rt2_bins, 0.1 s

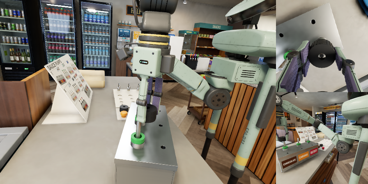R 575 354 234, 0 0 -100, 44 90 0, 46. Base. Camera 608 688 397, -2 -94 -34, -100 -1 8

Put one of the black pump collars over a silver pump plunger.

0 132 126 127 128 128 128 176 128 128 128
